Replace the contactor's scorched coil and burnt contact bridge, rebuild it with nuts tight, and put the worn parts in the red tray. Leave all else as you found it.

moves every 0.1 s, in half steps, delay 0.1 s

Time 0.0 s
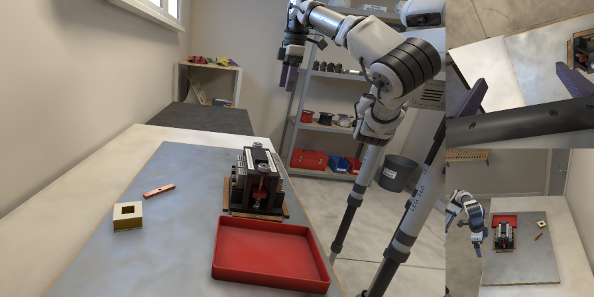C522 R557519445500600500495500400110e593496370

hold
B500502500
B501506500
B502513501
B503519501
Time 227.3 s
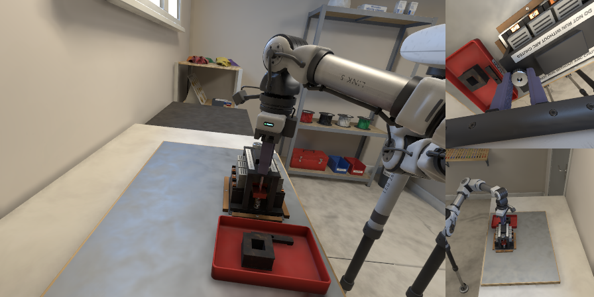C522 R531555361500600500546500589024e593516298

R499500502500620500500e498502499
R499500502500620500500e500498500
R499500502500620500500e498504499
R499500502500620500500e502496501
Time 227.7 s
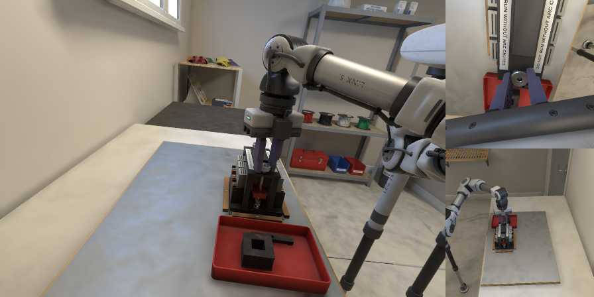C522 R531555360500600500598500521024e593516298

R499500502500620500500e501502498
R499500502500620500500e500500500
R501500503500620500500e500498500
R501500503500620500500e498502499
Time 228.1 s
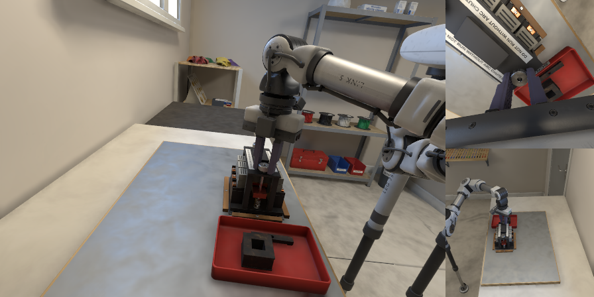C522 R531555361500600500570500428024e593516299

R501500503500620500500e503498499
R501500503500620500500e498504499
R501500503500618500500e500500500
R501500503500610500510e496508498
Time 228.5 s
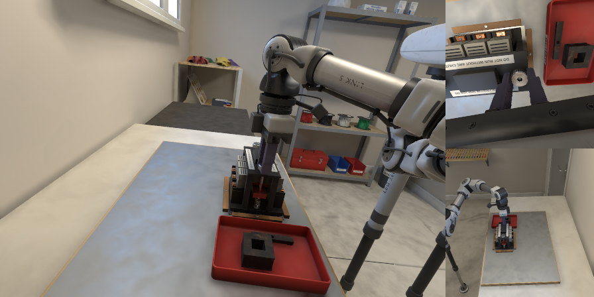C522 R531555361500600500488500401024e593516298

R502500501500570500500
R502500501500526500500
hold
R500500500500500500500
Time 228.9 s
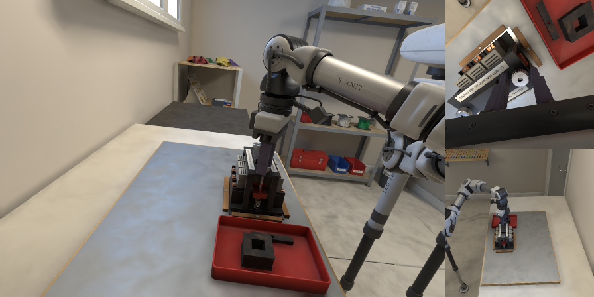C522 R531555361500600500458500409034e592518298

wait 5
R498500499
hold
hold
hold
R501500498500450500500
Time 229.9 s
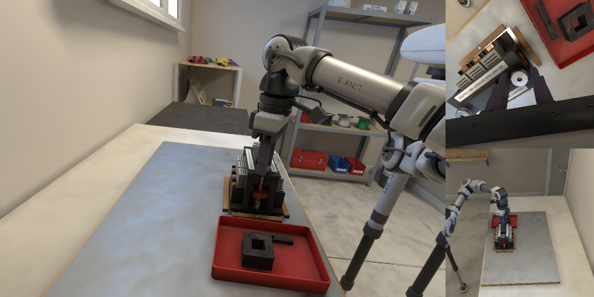C522 R531555361500600500458500409034e592518298

R501500498500402500500e523454508
R500500500500384500500
R500500500500382500500
R500498500502380501500e513476506
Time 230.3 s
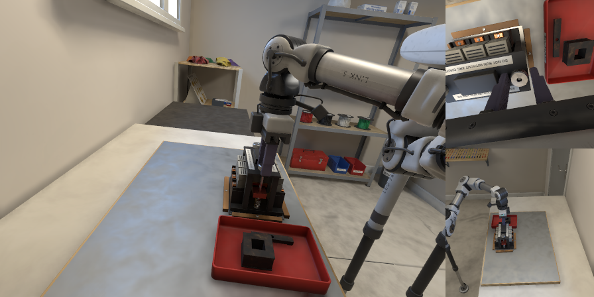C522 R531555361500600499525500403034e596508300

R502500501502380501500e503500499
R500500500502382501500e500502500
R500500500500382500500e498502499
R500500500500380500500e497500501
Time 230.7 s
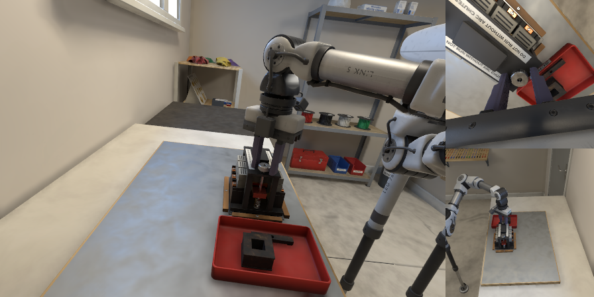C522 R531555360500600500591500458034e597508300

R500500500500380500500e502496501
R500500500500382500500e498504499
R500500500500382500500e500500500
R500500500500382500500e502496501
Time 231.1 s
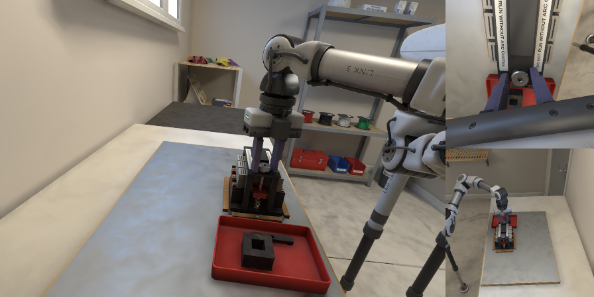C522 R531555361500600500594500535034e597508300

R500500500500382500500e499504497
R500500500502380501500e497510497
R500500500500380500500e503500499
R500500500500382500500e500500500
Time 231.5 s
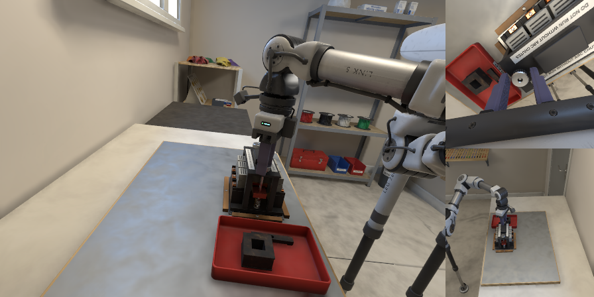C522 R531555361500600500521500598034e597508300

R500500500500382500500e500500500
R500500500500382500500e500500500
R500500500500380500500e500500500
R500500500500380500500e502498501
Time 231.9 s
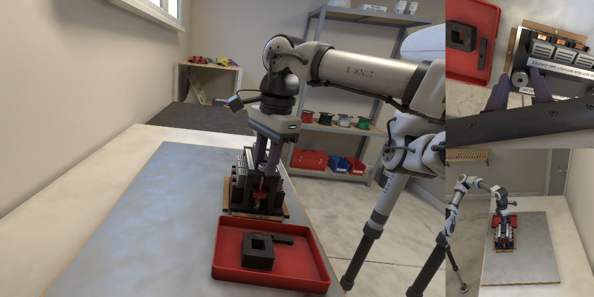C522 R531555361500600500438500578034e597508300

R500500500500382500500e497502501
R500500500500382500500e500500500
R500500500500390500478e500498500
R500500500500430500500
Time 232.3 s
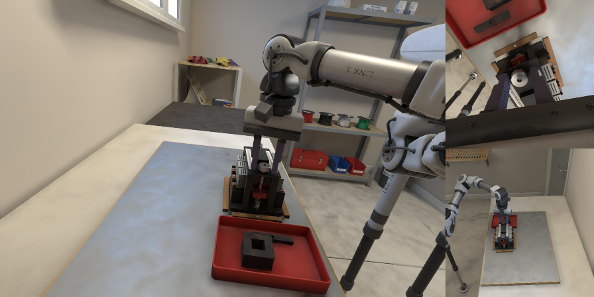C522 R531555361500600500400500502034e597508300

R500500500500474500500
hold
hold
hold
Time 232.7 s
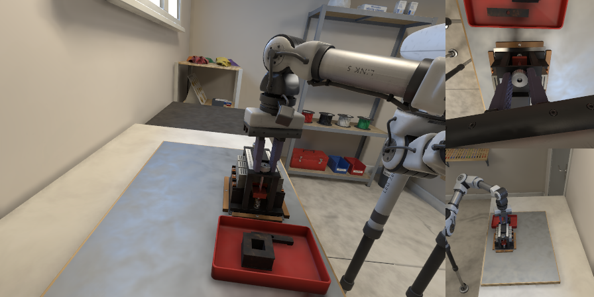C522 R531555361500600500402500481024e597507300

R500500500500508500490
R500500500500550500490
R500500500500594500500e479548488
R500500500500614500500
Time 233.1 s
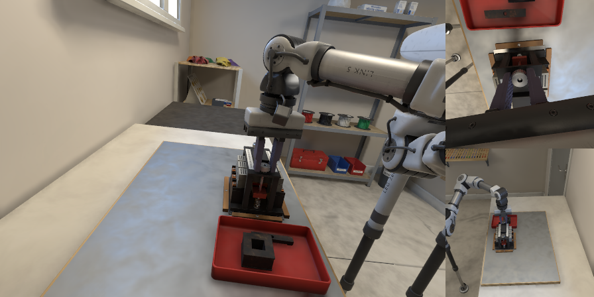C522 R531555361500600500400500496023e596509300

R500500500500618500500e486528496
R500500500500620500500e495512498
R500500500500620500500e500500500
R500500500500618500500e500498500
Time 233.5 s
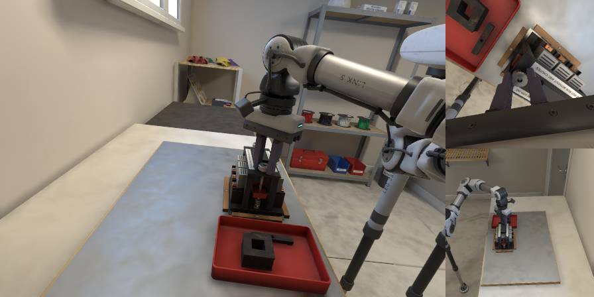C522 R531555361500600500442500581023e593516298

R500500500500618500500e497502501
R500500500500620500500e502496501
R500500500500620500500e498504499
R501500498500618500500e500500500
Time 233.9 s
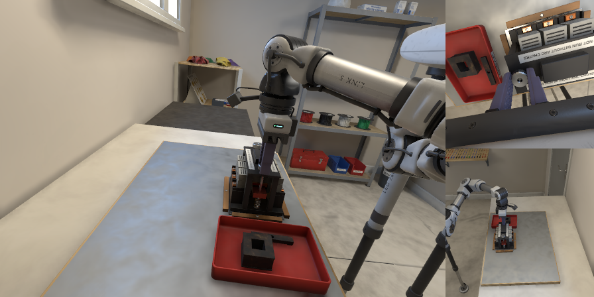C522 R531555361500600500526500596023e593516298

R501500498500618500500e500500500
R501500498500618500500e500502500
R501500498500620500500e502498501
R501500498500620500500e500502500
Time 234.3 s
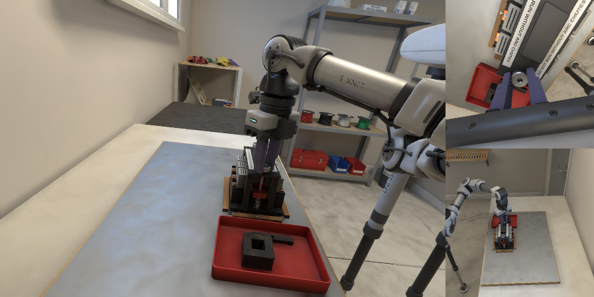C522 R531555361500600500591500541023e593516298

R501500498500618500500e502496501
R499500497500618500500e501502498
R499500497500620500500e500500500
R499500497500620500500e500500500
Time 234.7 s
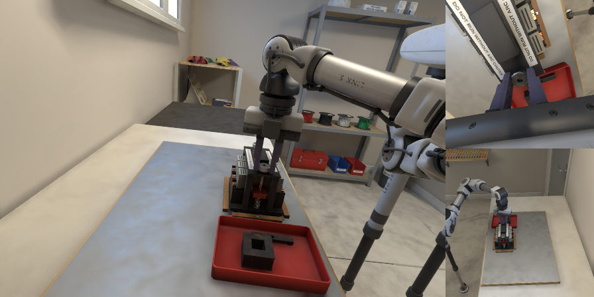C522 R531555361500600500589500455023e593516298

R498500499500618500500e501502498
R498500499500620500500e503498499
R500500500500622500500e498504499
R500500500500622500500e503500497
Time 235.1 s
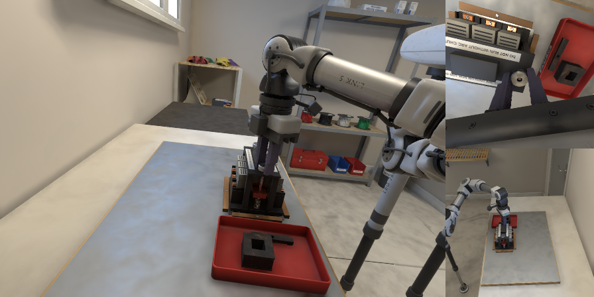C522 R531555361500600500522500402024e593516298

R500500500500612500500e496508498
R501500498500572500500
R500500500500528500500
hold
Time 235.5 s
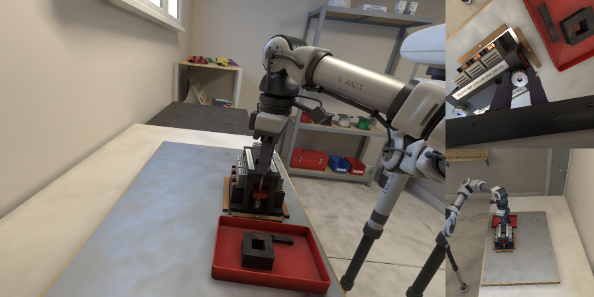C522 R531555361500600500459500409024e592518298

hold
R501500498500502500510
hold
hold
hold
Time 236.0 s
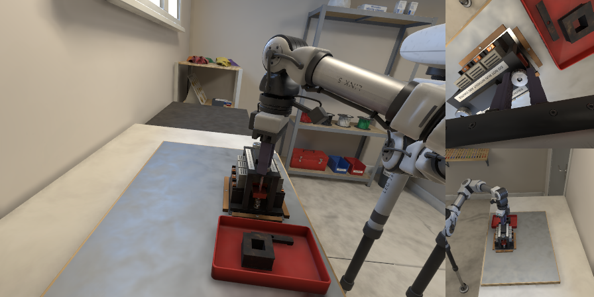C522 R531555361500600500458500409027e592518298

R500500500
hold
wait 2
R500484500
R500466500
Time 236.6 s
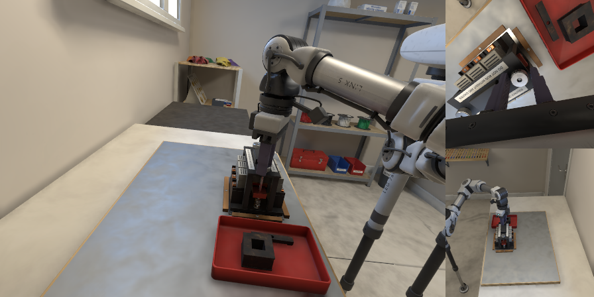C522 R531554360500600500458500409033e592518298

R500446500
R502430501500500500537
R515416505e509454515
R532414507e519452513
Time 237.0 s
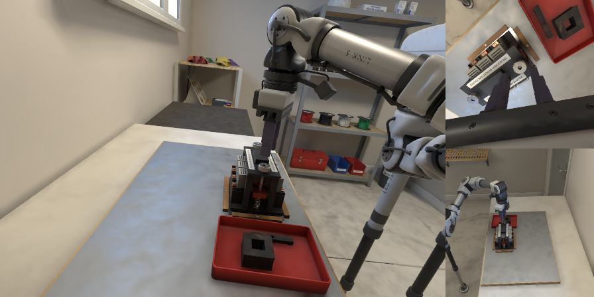C522 R532539361500600500458500409033e592510301

R544438509
R549468508
R539488506
R526496505
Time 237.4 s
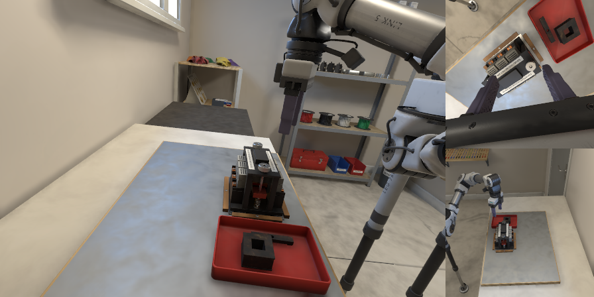C522 R542530363500600500458500409070e597506301

R514500502
hold
hold
hold
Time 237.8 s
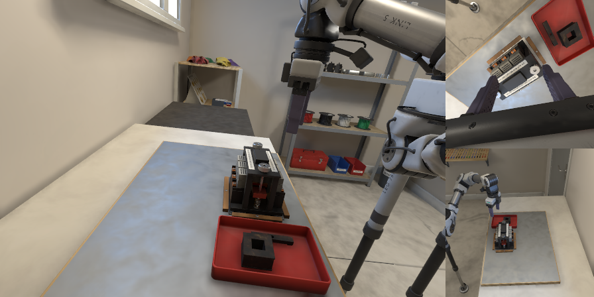C522 R544530363500600500458500409070e598506301

hold
hold
hold
hold
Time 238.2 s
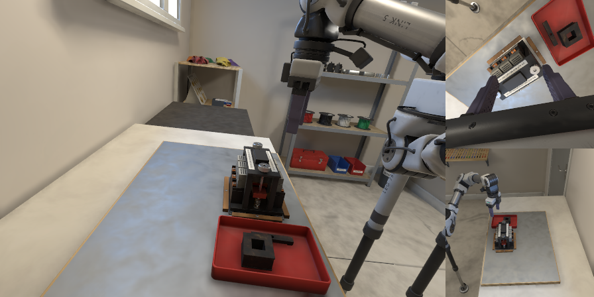C522 R544530363500600500458500409070e598506301

hold
hold
hold
hold
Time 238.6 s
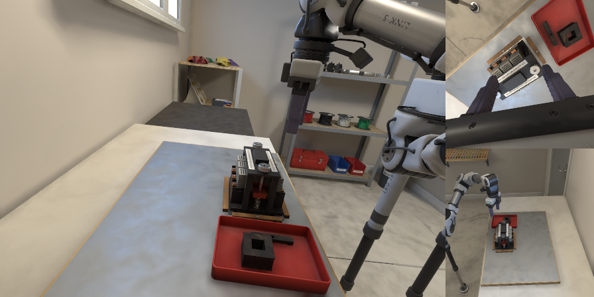C522 R544530363500600500458500409070e598506301

done
